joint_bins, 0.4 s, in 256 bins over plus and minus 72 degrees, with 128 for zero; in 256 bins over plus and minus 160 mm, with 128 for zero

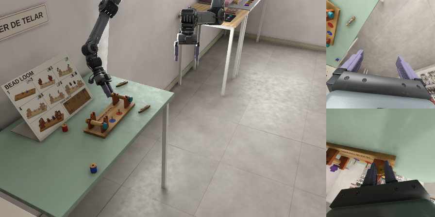R joints 15 40 -22 42 -43 16 -25, 492 -454 55, 58 42 -70, -81 42 -42, 23. L joints 29 -9 -41 81 27 -96 16, 555 -42 301, 28 -2 -96, -2 100 -3, 94. Torso joints 775. Base. Camera 1946 -279 952, -82 7 -57, 8 100 1

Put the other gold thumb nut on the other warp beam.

129 127 128 128 128 127 128 1 128 128 128 128 128 128 128 255 128 128 128 128
